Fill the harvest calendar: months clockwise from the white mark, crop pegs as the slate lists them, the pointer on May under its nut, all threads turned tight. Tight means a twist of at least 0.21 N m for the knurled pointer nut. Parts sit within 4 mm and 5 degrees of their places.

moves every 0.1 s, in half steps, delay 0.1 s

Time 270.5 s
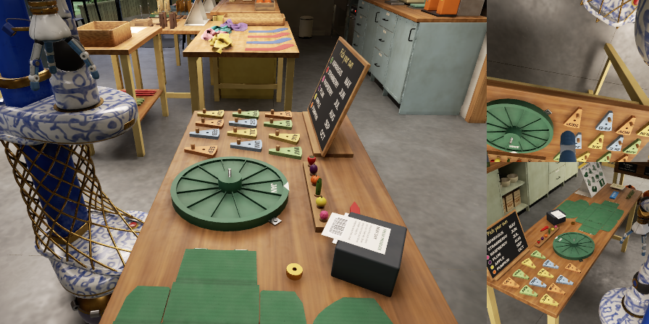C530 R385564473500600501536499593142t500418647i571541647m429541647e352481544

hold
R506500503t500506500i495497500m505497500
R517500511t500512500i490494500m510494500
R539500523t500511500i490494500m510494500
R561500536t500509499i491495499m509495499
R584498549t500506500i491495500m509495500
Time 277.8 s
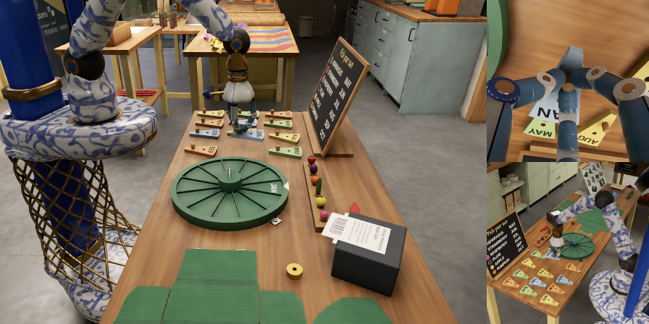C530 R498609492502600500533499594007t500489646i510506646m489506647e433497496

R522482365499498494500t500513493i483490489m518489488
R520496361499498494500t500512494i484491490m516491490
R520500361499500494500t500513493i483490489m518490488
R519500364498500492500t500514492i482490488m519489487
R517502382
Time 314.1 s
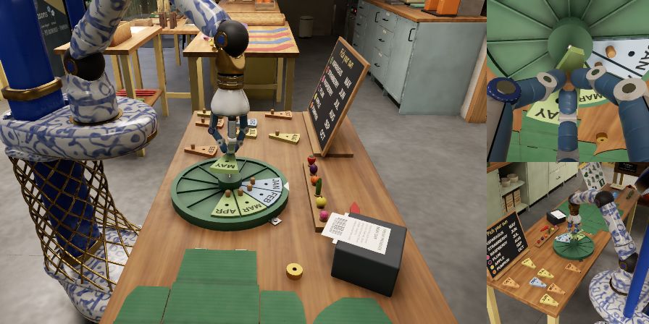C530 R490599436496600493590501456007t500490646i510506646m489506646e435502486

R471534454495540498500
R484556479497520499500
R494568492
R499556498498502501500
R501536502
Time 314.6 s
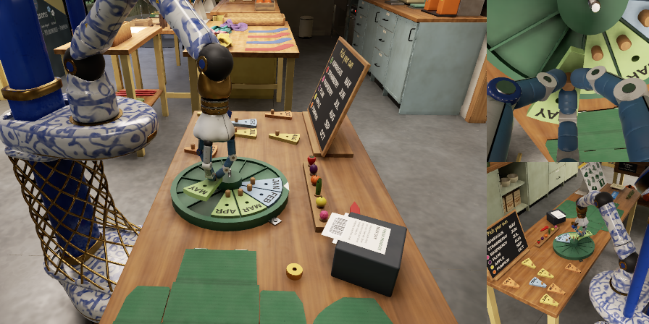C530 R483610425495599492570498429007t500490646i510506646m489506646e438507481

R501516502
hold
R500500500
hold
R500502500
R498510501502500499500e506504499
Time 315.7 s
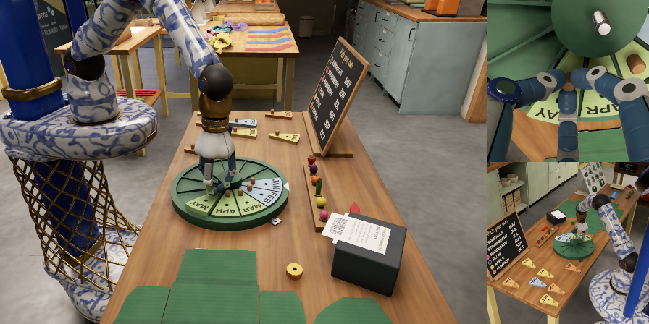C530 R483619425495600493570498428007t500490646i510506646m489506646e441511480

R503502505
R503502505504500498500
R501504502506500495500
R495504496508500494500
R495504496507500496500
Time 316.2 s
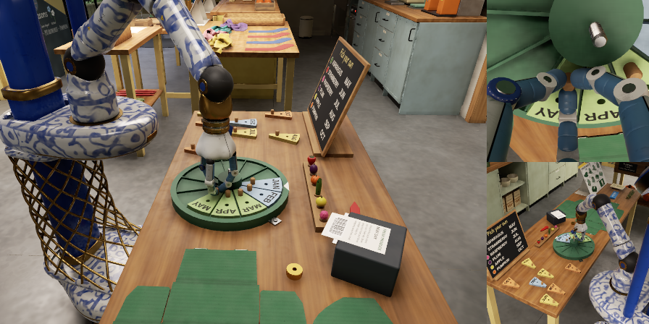C530 R484619426497600496570499428007t500490646i510506646m489506646e440511479

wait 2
R500502500t500510495i486493492m513491492
R500500500t500503499i495497498m505497498
Rt500499500i501500500m499500500
R499496498t500499500i501500500m499501500
R499482498t500498499i501501499m499501499
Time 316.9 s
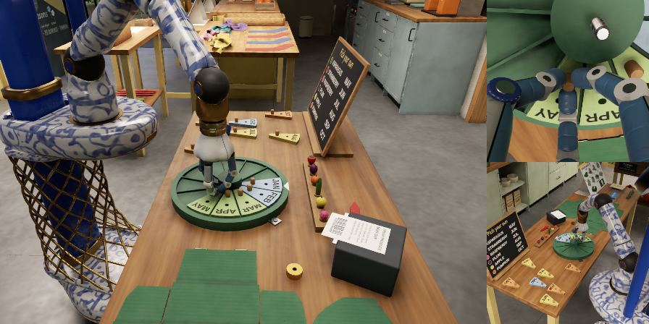C530 R484619426499600499570500428009t500489646i511507646m488507646e439511477

R499466503t500501499i499499499m501499499
R498450517500494500500t500498500i502501500m499501500
R495444534500486500500t500494500i505503500m496503500
R490462564500472500500t500493501m496502501
R486484593501458502500i504502501m497502501
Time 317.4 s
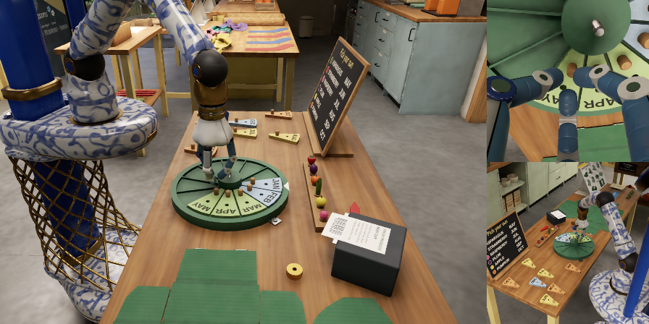C530 R483610430499600499573500432015t500485646i513508646m486508646e435505481

R483496619501448502500
R481498632501442502500t500499500
R480500639503438501500m499500500
R480500639504438503500
R480500639504440503500
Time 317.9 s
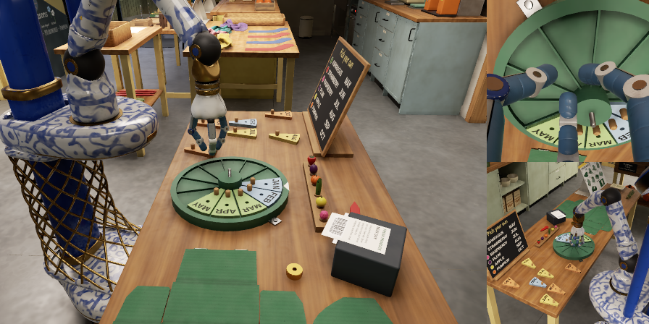C530 R478608461500600498596499474023t500481646i517510647m483510647e425493494

R483500640503440501500
R481500641501438502500
R480500639501438502500
R480500639503440501500
R480500639503440501500
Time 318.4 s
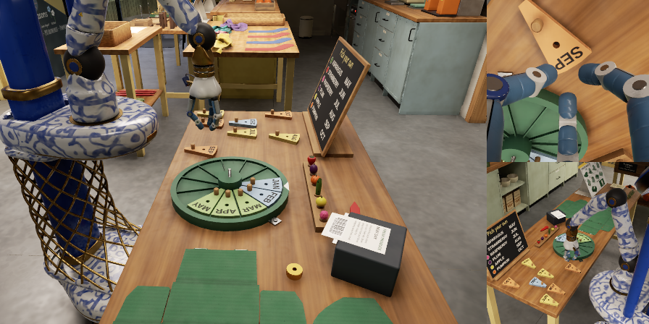C530 R473608498500600498595501530023t500480646i517510647m483510647e416487506

R481500641503440501500
R481500641503438501500
R481498641503438501500
R481498641503440501500
R481502636503442501500
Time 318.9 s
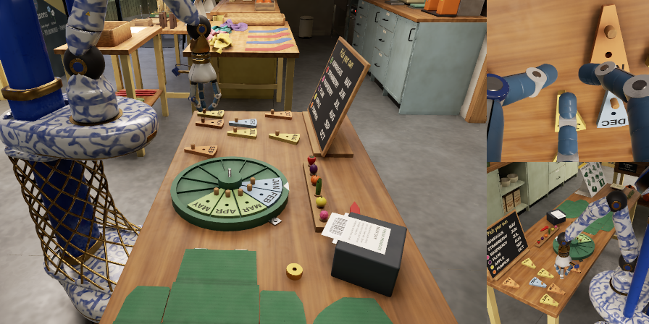C530 R467608536501600499563501577023t500480646i517510647m483510647e415486516

R482506629503444501500
R485522605503454501500
R490538575503468501500
R495542543503482501500
R499534519502492499500
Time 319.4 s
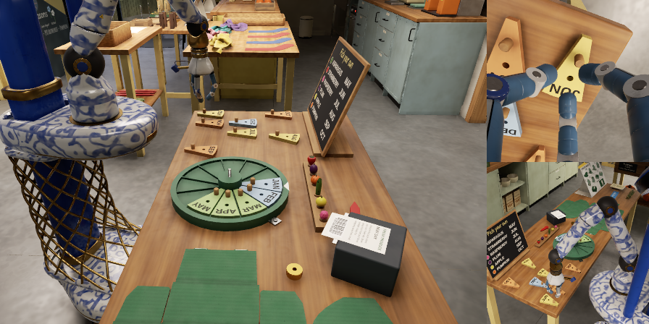C530 R463612565500600499523501597023t500480646i517510647m483510647e423491526

R498518505
hold
hold
hold
R503512496
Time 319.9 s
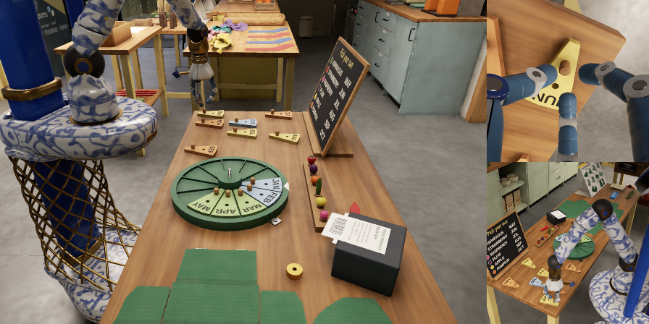C530 R462617568500600500520500598023t500480646i517510647m483510647e426493528

R504526495501502502500t500502500i497498500m503499500
R504530495t500505500i495497500m505498500
R501524497i495497500m505497500
R500516500t500505500i495497500m505497500
R500508500t500505500i495497500m505497500
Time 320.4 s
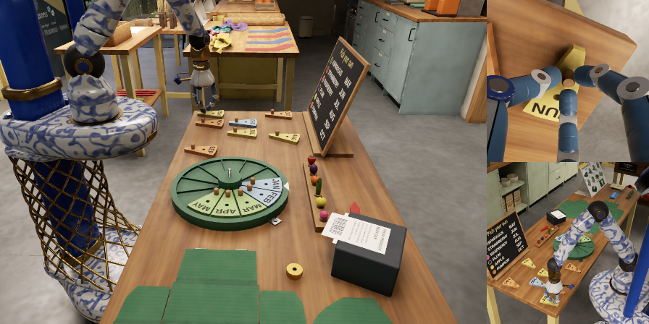C530 R463623567500600500520500598014t500485646i513507647m487508647e430496529

R500504500t500505500i495497499m505497499
Rt500502499i495497498m504497498
Rt500507496i488493493m511493493
Rt500513492i482490488m518490488
Rt500510494i486492491m514493491
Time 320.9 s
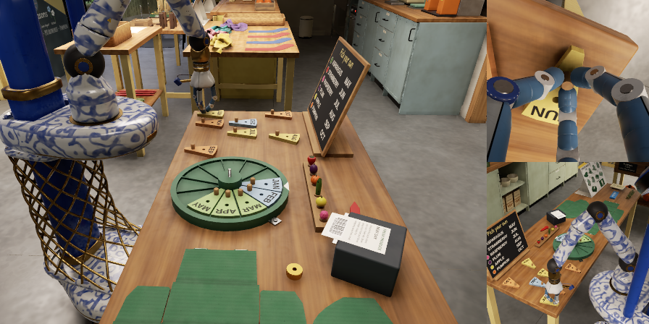C530 R463624567500600500521500598008t500487647i510505647m490506647e430496530

Rm513493492
R500496500500502500500
R500484496i487493492
R501466488500506500500
R504438469500518500500
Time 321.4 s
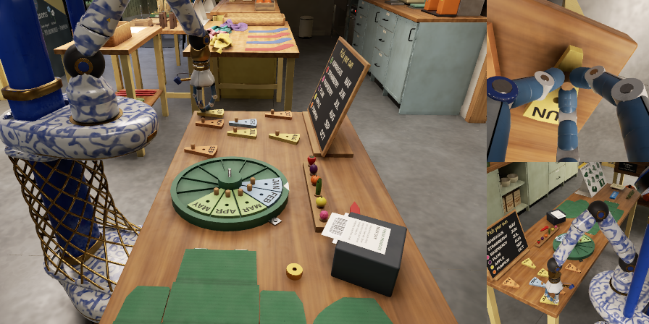C530 R463621566500600500522500598007t500488646i510505647m490506646e429496529

R507418444498530501500
R509412414498548501500t500511495i486493491m514493492
R511422388497562504500t500512494i484492490m515492490
R515446373497570504500t500513493i482490488m517490489
R515472368496572502500t500514493i481490488m518490488
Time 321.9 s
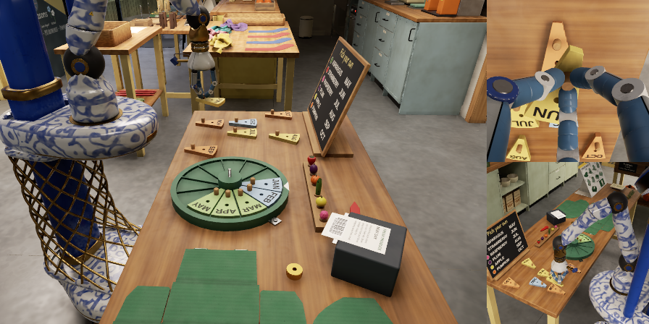C530 R465601546499600500559501581007t500488646i510505647m490506646e413486518

R515488366496574502500
R515496366495574503500
R514500364495576503500
R513502365494576501500
R513502365494576501500
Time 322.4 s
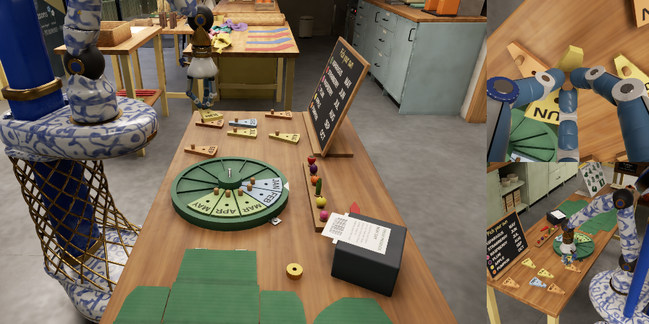C530 R469599510497600499597504525007t500488646i510505647m490506646e409484511

R515500366494574501500
R515500366494574501500
R513500365493574499500
R514500366491574500500
R513500365491574500500
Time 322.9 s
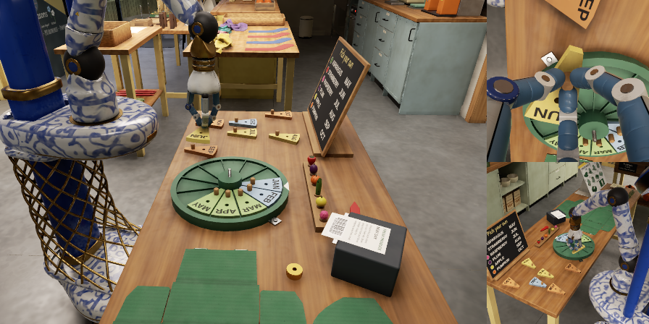C530 R473599475494600498590504458007t500488646i510505647m490506646e416487503

R514500364490574498500
R515500368492574497500
R513502378492568497500e551538464
R511506392493558499500
R508520421493544499500
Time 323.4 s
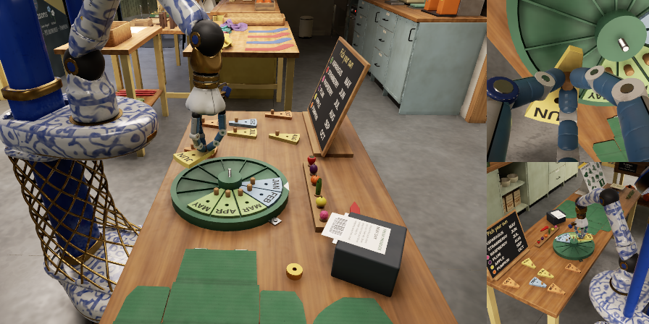C530 R477599441492600496546500411007t500488646i510505647m490506646e428496492

R505538445495530498500
R502556474495514498500
R500566491497504499500
R500556500
R500536500
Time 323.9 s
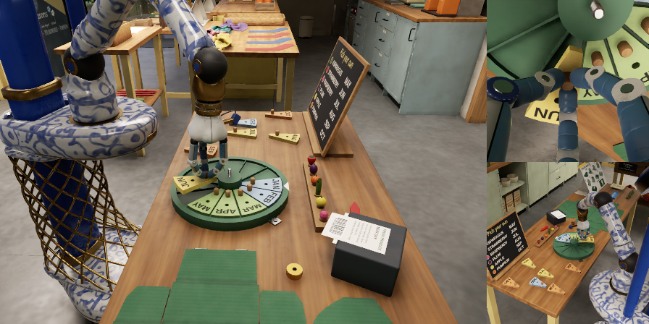C530 R478612431491600496528498404007t500488646i510505647m490506646e437505485

R501516502m517489488
hold
hold
hold
R497508499499504498500
R496516497501508497500
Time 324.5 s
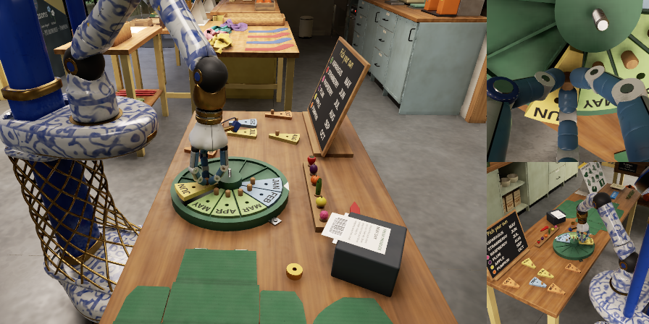C530 R478616431492600495528498404007t500488646i510505647m490506646e439506484

R496516497
R499512498
R503506501
R505502502499502498500
R506500503501502497500
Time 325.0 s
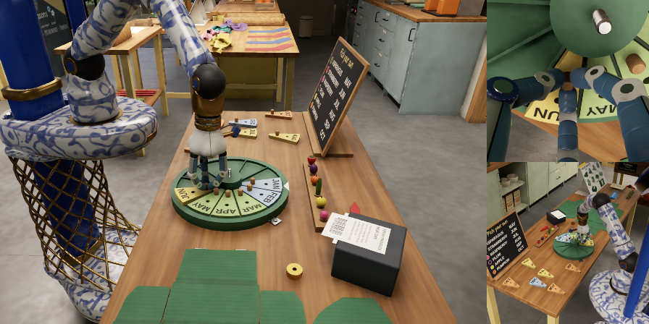C530 R478619431493600496525498403007t500488646i510505646m490506646e440508483

R505502504503500496500
R500504500503498494500t500512494i484492490m514490491
R496504497504500491500
R496504497503500494500
Rt500513492i482491488m516490489
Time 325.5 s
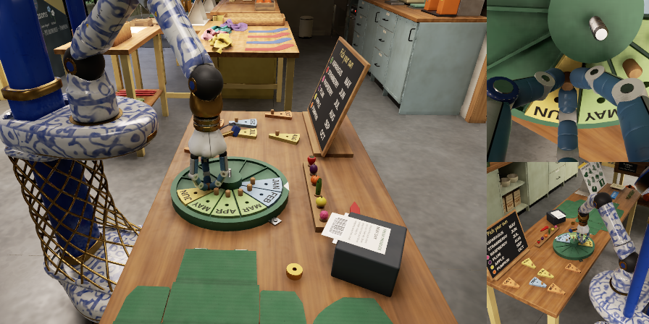C530 R479620431498600498524499403007t500488646i510505646m490506646e438507481

Rt500514492i481490488m517489488
R498504501500500500500
Rm517489489
Rt500510495i486493492m513492492
R500500500t500504499i495497498m505497498
Rt500499500i501500500m499500500
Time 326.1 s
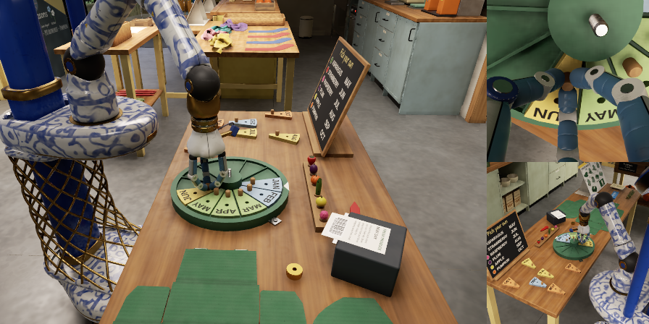C530 R479620431499600499524499403007t500488646i510505646m490506646e438507481

R498500501t500499500i501501500m499500500
R498498501t500498499i501501499m499501499
R500482500t500498499i501501499m498501499
R501466502500498500500
R502450512500490500500t500495500i505503500m495503500
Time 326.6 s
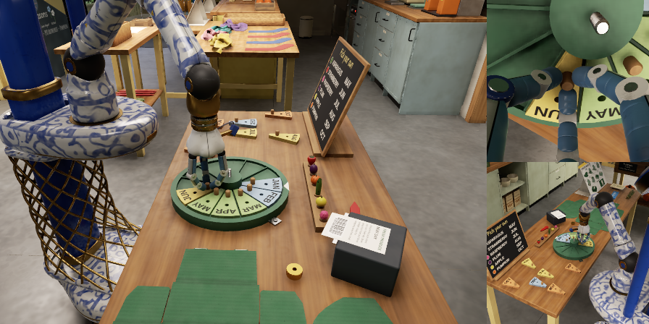C530 R478618431499600499524499403012t500485646i512506646m488507646e437506481

R503444528500478500500t500496501
R507458553501458502500
R513482577501438502500t500499501m498501501
R517496597503422501500i501501500
R519498610503412501500
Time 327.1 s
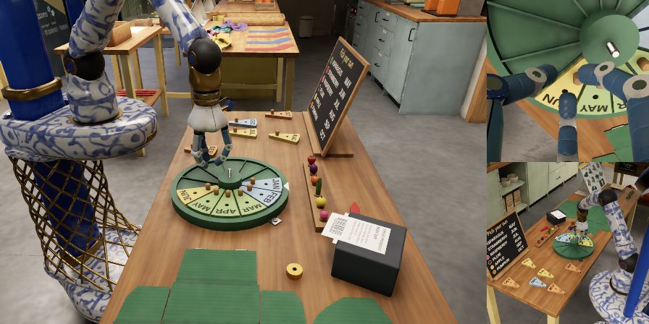C530 R480608442499600498552499415022t500481646i517509646m483510646e431498488

R519500614501406502500
R518500617501406502500
R518500617503406501500
R518500617503406501500
R519500614501406502500
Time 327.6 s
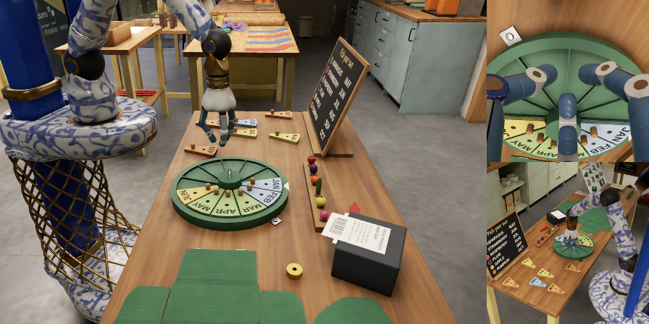C530 R485608473500600499599500485024t500480647i517510646m482510647e426493496

R519498614501408502500
R518500617501408502500
R517500615503408501500
R517502611503408501500
R516506604502414499500
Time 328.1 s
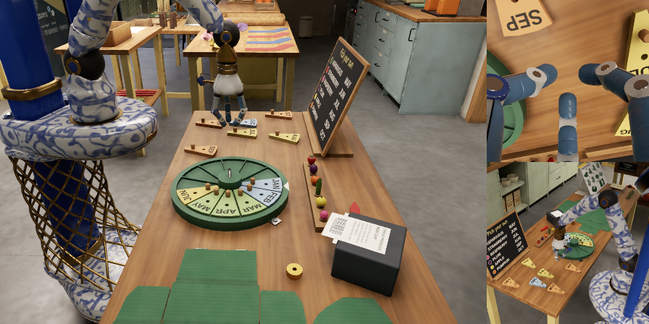C530 R490608504500600499575501567024t500480647i517510646m482510647e428493503

R513522586502432499500
R510538562500452500500
R506540533500472500500
R502532512502488499500
R499516503
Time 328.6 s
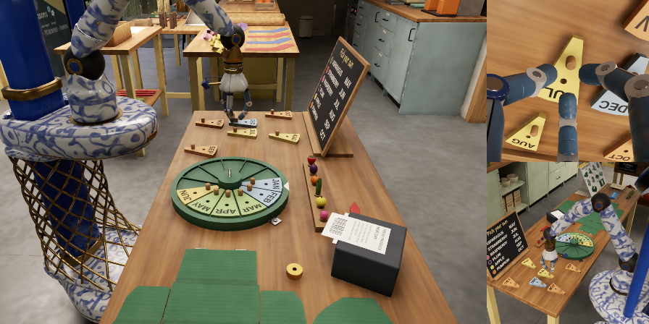C530 R493614524500600499527501596024t500480647i517510646m482510647e435497506

R498506501
hold
hold
R502512499
R502526499t500503500i498499500m503499500
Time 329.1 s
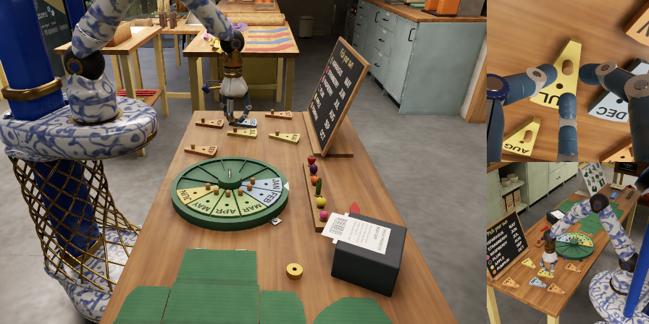C530 R493617524500600500526500597024t500480647i517510646m482510647e436498506

R502530499t500505500i496498500m505497500
R500526500t500505500
R500516500t500505500i496498500m505497500
R500510500t500505500i496498500m505497500
Rt500505500i496498500m505497500
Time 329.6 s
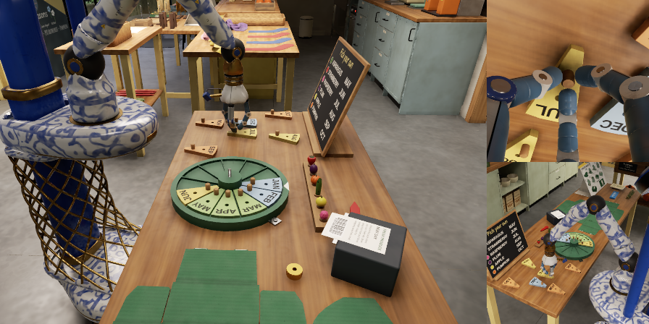C530 R493623524500600500526500597013t500486647i513508646m487507647e440501506

R500500500500502500500t500501500i498499500m501499499
Rt500506497i493496496m508495495
Rt500511493i486492491m515491490
Rt500515491i482489488m520489487
Rt500510495i488493493m514492492
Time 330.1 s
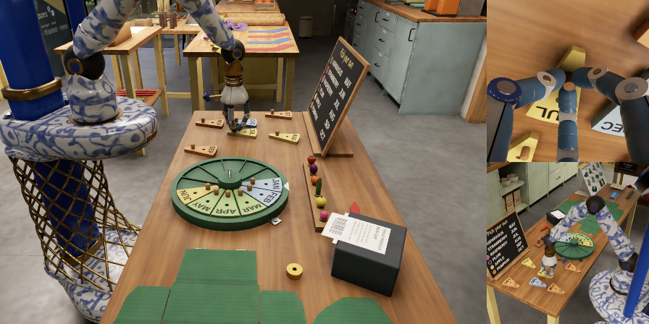C530 R493624524500600500527500596008t500489647i511507646m490506647e440502507

R500498500
R499484498500502500500
R498466492500506500500t500510495
R493440479500522500500
R492424463501540502500
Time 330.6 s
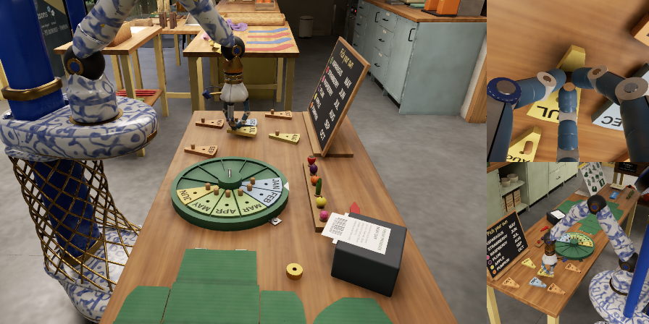C530 R493620523500600500529500596007t500489646i511506646m490506647e438500506

R488434443500560504500t500511494i487492492m515492491
R486456426500576504500t500512494i485491491m516491490
R486478417499586503500t500514492i484490489m518490488
R483494412497590504500i483490489m519489488
R483500412497592504500
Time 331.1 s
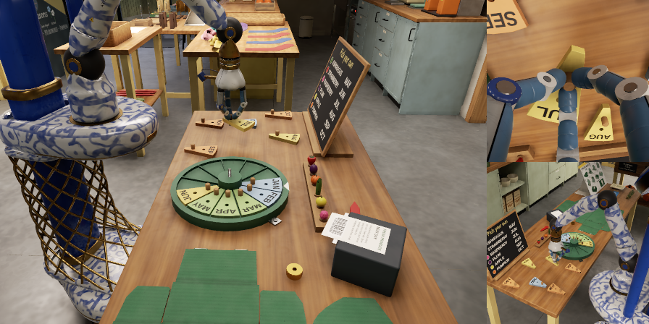C530 R490606508498600501577501564007t500489646i511506646m490506646e428493504

R484500414497592504500
R481498413496592505500
R481500413496592505500
R484500414495590503500
R484500414493590504500
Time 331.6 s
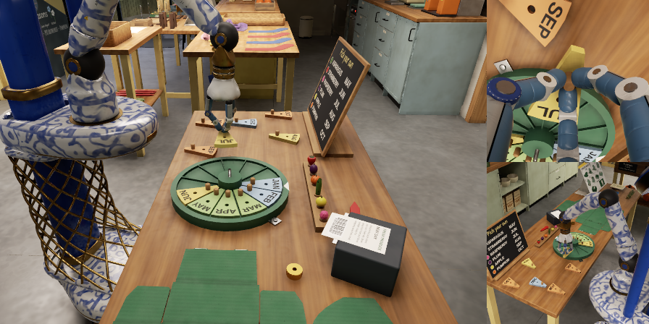C530 R485606484495600501598505482007t500490646i511506646m490506647e427493500

R481500413493592504500
R482500414493590504500
R481498413492590502500
R482500414490590503500
R483500416490590503500
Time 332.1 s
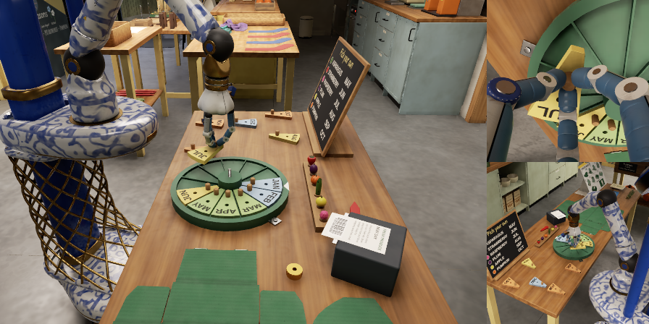C530 R481606461492600501550505414007t500490646i511506646m490506647e430496496

R485500420490586503500
R486500430492572502500
R488506447494554501500
R493524470496532502500
R497540486496516502500
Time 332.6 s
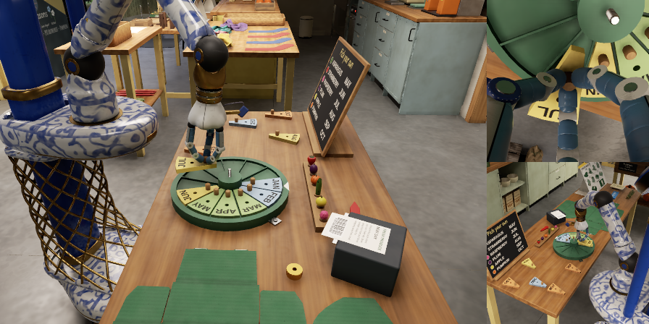C530 R477607441489599501481499402007t500490646i511506646m490506647e436501491

R500540496t500512494i485492491m516490490
R500530500t500510495i487493493m514491491
R498516501i488494493m513492492
Rt500510495
hold
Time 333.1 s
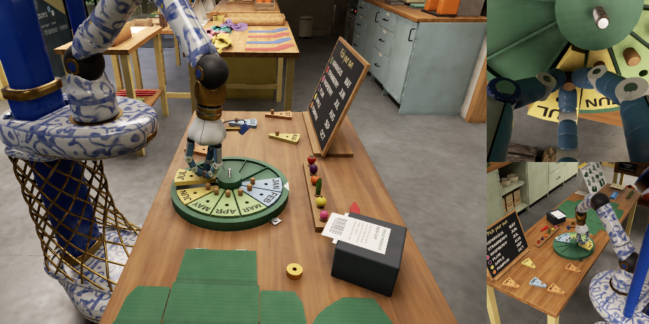C530 R476615439488599501474497404007t500489646i511506646m490505647e440505489

hold
R500508500500502500500
R500516500501504502500
R500516500
R502512499
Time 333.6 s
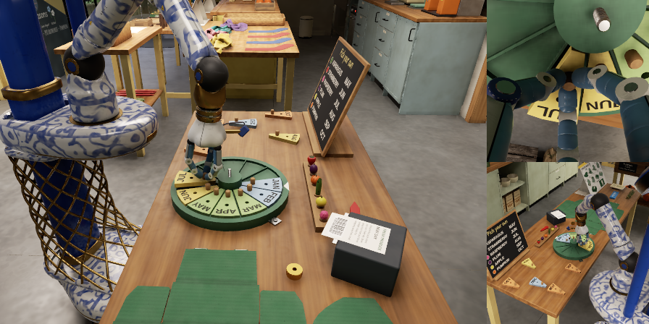C530 R476617439488599501473497404007t500489646i511506646m490506647e441506488

R502506499
R504502500501500497500
R506500499
R504500500500500496500
R500504500498500492500
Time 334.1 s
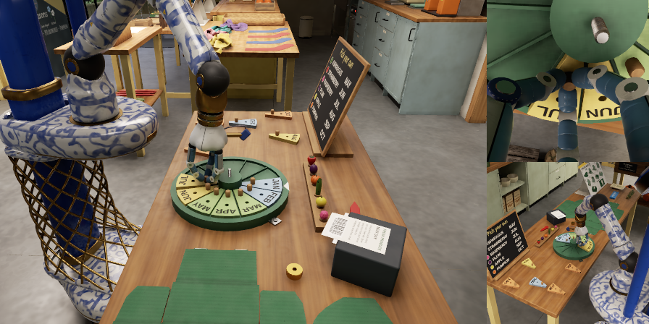C530 R477619439489599501472498404007t500489646i511506646m490506647e442508488

R496504500499500489500
R496502500
hold
R500500500499500498500
hold
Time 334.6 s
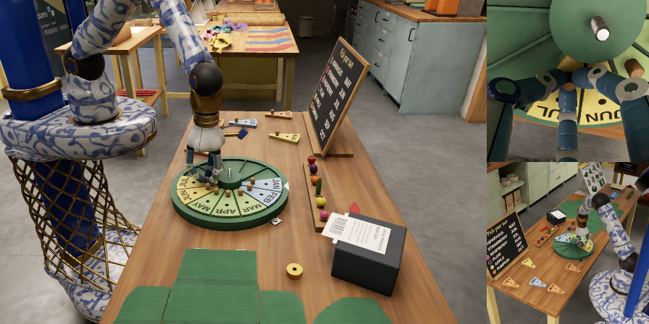C530 R477620439494600501472499404007t500489646i511506646m490506647e440506487

hold
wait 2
Rt500505498i494496497m507496496
R500498500t500501500i499500500m501500500
Rt500499500i501500500m499500500
R500496500t500498500i501501500m499501500
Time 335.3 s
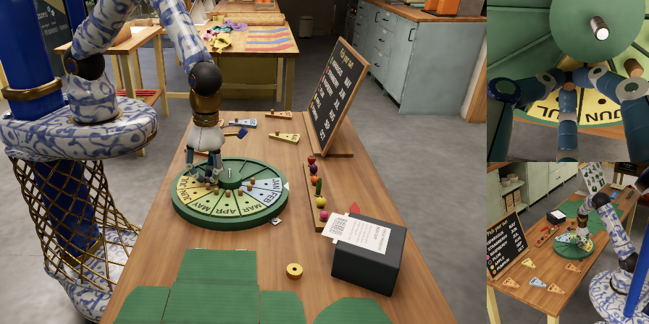C530 R477619439495600500472499404009t500488647i512507646m489506647e439505487

R500482500t500498499i502501499m499501499
R501466502t500501499i499499499m501499499
R506452512500496500500t500496500i504502500m496502500
R517444527502492499500t500494500m494503500
R533460550502484499500t500494500
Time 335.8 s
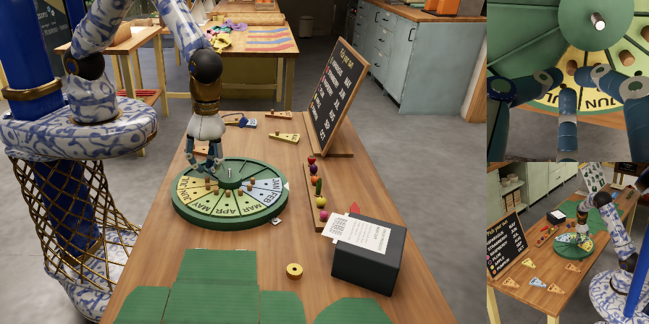C530 R478611441495600500474499403015t500485646i514508646m487507647e437502489

R550484573502476499500
R563496595502468499500m499501500
R570498608502464499500
R575500612501462497500
R575500614501462497500
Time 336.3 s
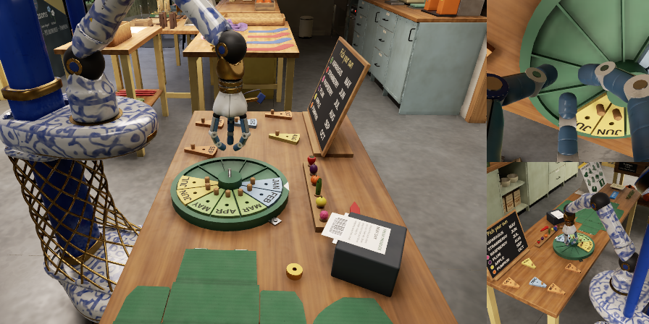C530 R493607464496600500501500400023t500481646i517510646m483510647e437500499

R575500612501464497500
R575500612501464497500
R575500612501462497500
R573500613503462496500
R571502610503464496500
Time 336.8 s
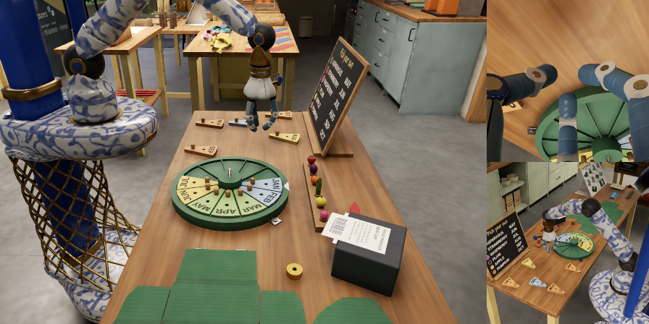C530 R514607495498600500535500406023t500481646i517510646m483510647e444505510

R566506601501466497500
R553524580501472497500
R538540559501480497500
R521540532501490497500
R508530511501496497500
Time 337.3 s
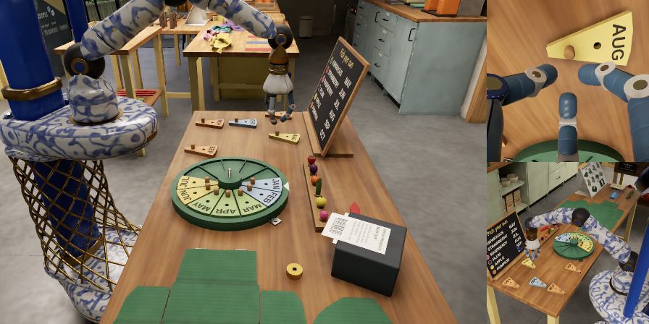C530 R528613517499600500558500418023t500481646i517510646m483510647e454516518

R502516504
R500506500
hold
hold
R500512500500502500500
